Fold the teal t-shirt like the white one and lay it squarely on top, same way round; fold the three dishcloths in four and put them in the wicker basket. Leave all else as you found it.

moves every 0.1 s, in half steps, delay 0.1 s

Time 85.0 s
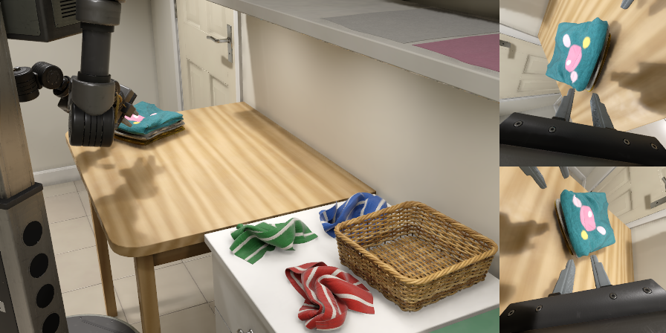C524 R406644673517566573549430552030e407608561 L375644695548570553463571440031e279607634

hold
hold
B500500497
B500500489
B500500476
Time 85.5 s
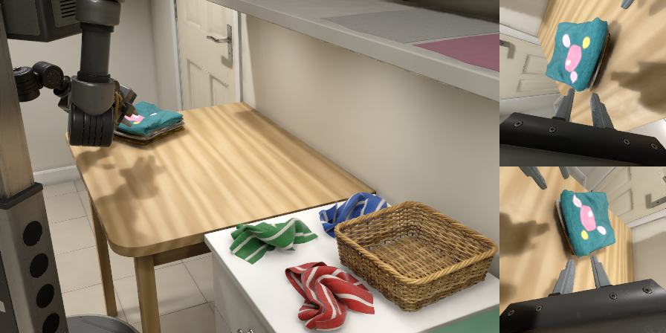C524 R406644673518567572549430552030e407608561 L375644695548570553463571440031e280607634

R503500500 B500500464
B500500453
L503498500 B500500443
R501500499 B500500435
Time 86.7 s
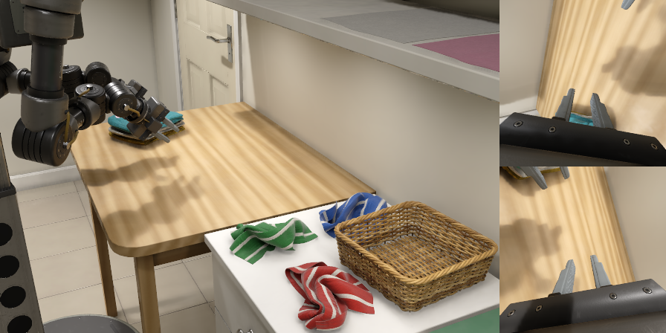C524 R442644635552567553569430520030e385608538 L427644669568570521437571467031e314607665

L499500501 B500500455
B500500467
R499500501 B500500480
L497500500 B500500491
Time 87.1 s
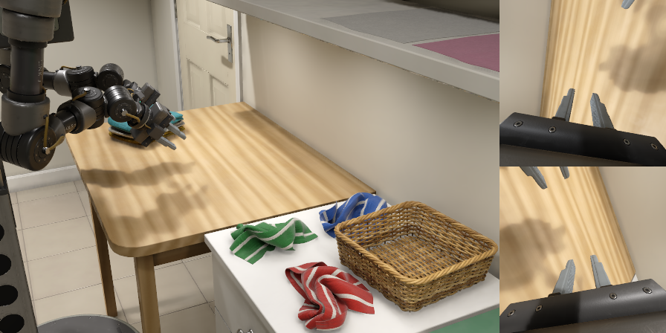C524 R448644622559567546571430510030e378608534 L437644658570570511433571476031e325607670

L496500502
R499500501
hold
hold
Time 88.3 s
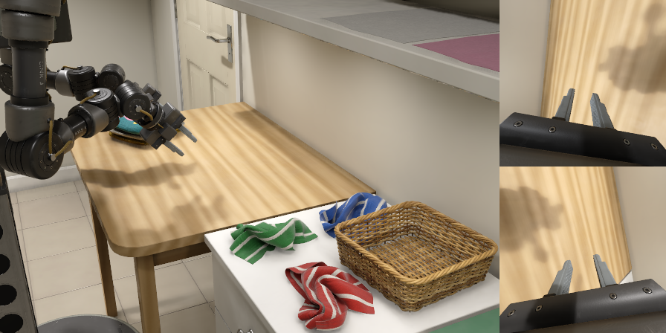C524 R456642607552574543571435528040e386608523 L438644657571570510433571477031e326607671

R537492436482482505500e580480414
R532492445485484505500e579476424
R529494451486486503500e571476438
R522498455489486503500e557482463
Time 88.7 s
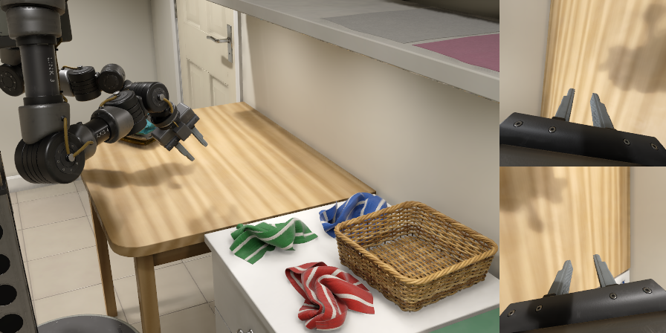C524 R464640594545580539568441544040e401605506 L438644657571570510433571477031e326607671

R521498457489486503500e556486481
R522500452487486505500e575482487
R529500442485484505500
R536502432480482506500e575484507
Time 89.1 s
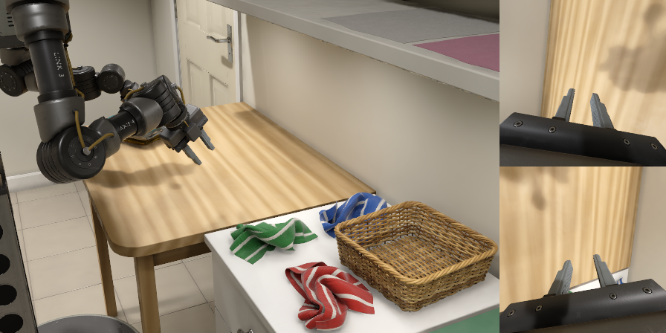C524 R469639585540584536563446555040e414601500 L438644657571570510433571477031e326607671

R538504424479480508500e548496522
R538506421479478508500e551482495
R537506417478474506500e575448449
R539500411476472508500e592420422
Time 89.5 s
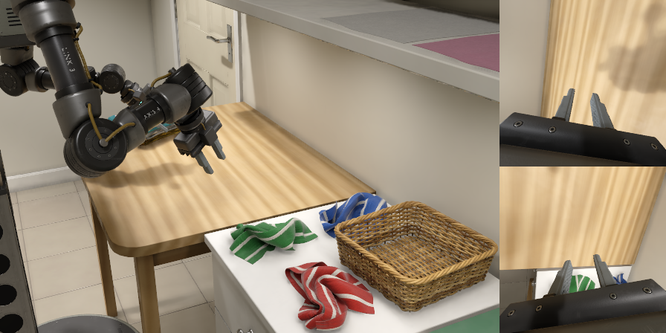C524 R477639569533590529556457571040e425598500 L438644657571570510433571477031e326607671

R539500400476472508500e587402412
R536500394476472508500e570394410
R531502390478470506500e554392416
R529502393478470506500e543394428
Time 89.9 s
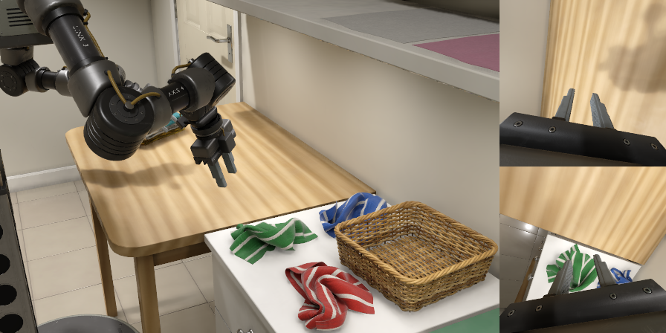C524 R485639549524595519542472586040e441580483 L438644657570570510433571477031e326607671

R526504396478472506500e532410445
R526504401479472505500
R525506414478470506500
R523510428479470508500e521466492
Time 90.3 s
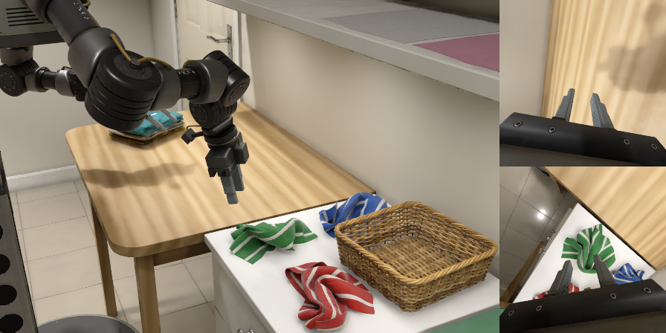C524 R490640529518598509524487596040e448562471 L438644657571570510433571477031e326607671

R519518447483474509500e523476502
R518530460489476512500
R515556473493478516500
R512574478496482516500
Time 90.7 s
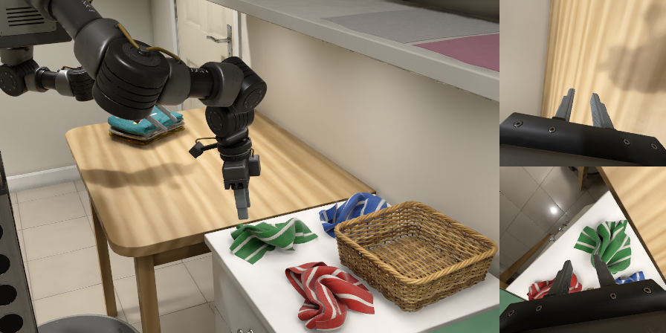C524 R494645518509600501506498600040e451558471 L438644657571570510433571477031e326607671

R509574487498486514500
R504558493499490510500
R501532499499494504500
hold
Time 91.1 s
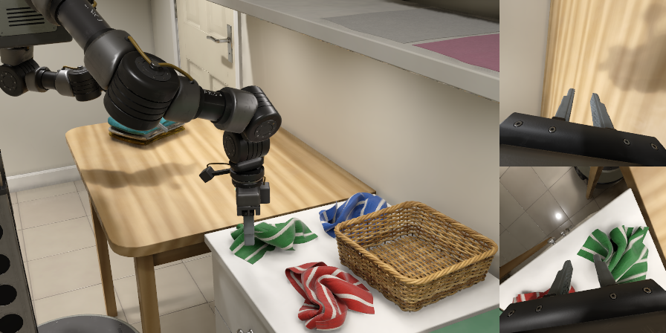C524 R496658516500600500497500600040e454564478 L438644657570570510433571477031e326607671

R500500500
R500500500500500500500
R500500500
hold
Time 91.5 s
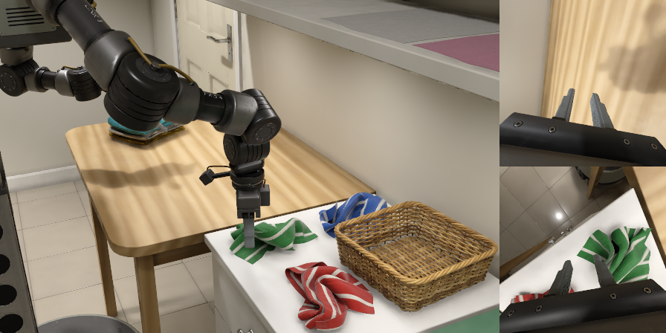C524 R496659516500600500497500600040e454565479 L438644657571570510433571477031e326607671

R500500500500500500495
R500504503
R502510504
R502516507
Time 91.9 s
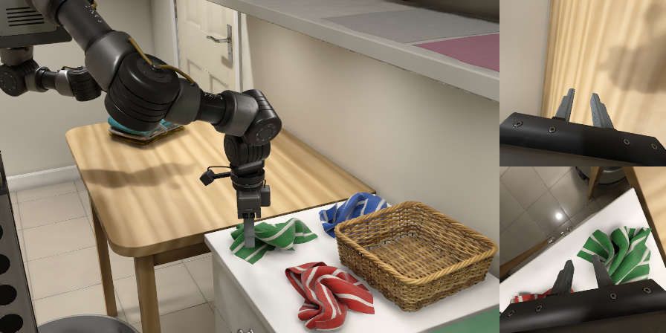C524 R496660516500600500497500600035e454565479 L438644657571570510433571477031e326607671

R502518507
R503520508
R503520506
R500522506
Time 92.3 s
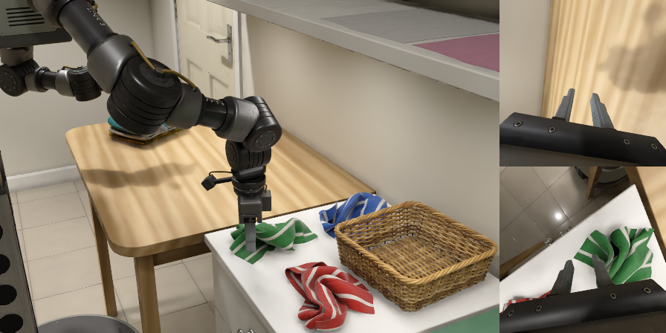C524 R496663517500600500497500600035e454568481 L438644657571570510433571477031e326607671

R499522504
R500522503
R500522500
R500520500
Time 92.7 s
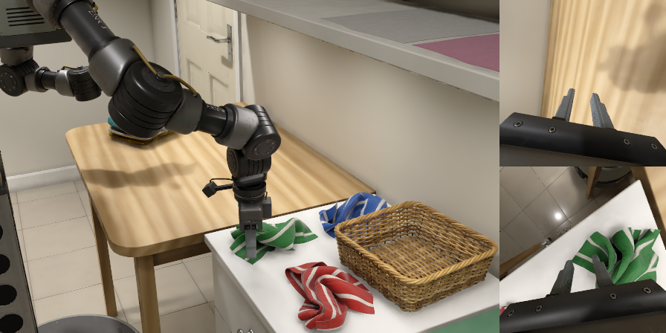C524 R496668518500600500497500600035e454570484 L438644657571570510433571477031e326607671

R500518500
R500514500
R500508500
hold
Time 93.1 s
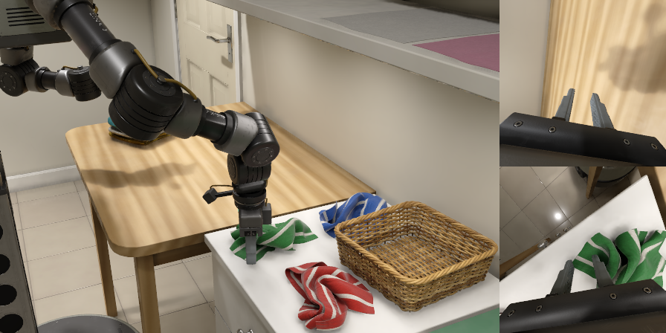C524 R496671518500600500497500600034e454572485 L438644657571570510433571477031e326607671

hold
hold
R500502500500500500490
hold
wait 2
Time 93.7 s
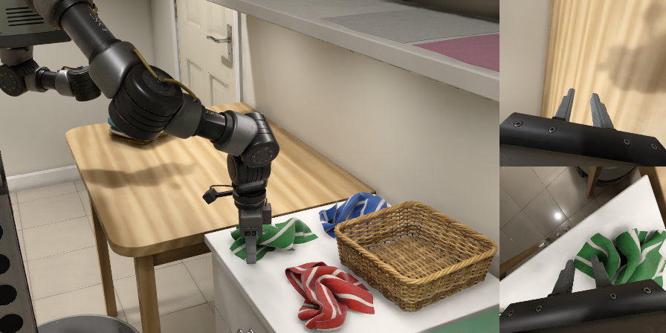C524 R496671518500600500497500600025e454572485 L438644657571570510433571477031e326607671

R500502500500500500497
hold
hold
hold
R500502500500500500490
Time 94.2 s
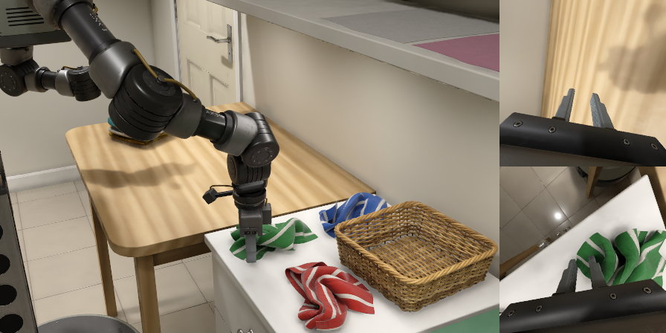C524 R496671518500600500496500600022e454572485 L438644657571570510433571477031e326607671

hold
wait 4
R500502500500500500494
R500502500500500500494
R500502500500500500494
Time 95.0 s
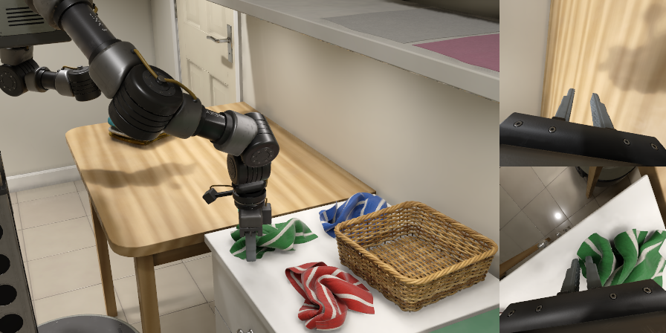C524 R496671518500600500496500600012e454572485 L438644657571570510433571477031e326607671

hold
R500504500500500500495
hold
hold
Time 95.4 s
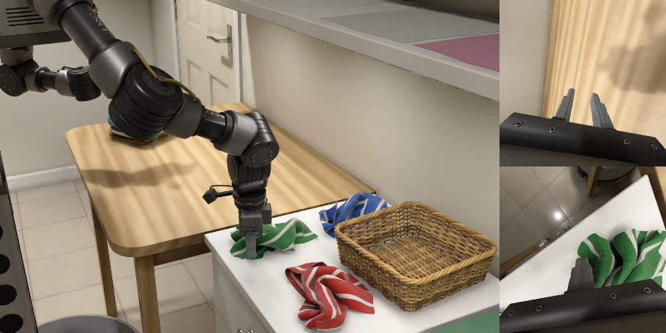C524 R496671518500600500496500600000e454572485 L438644657571570510433571477031e326607671

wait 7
R500498500
R500492500
R501484499
R500476500
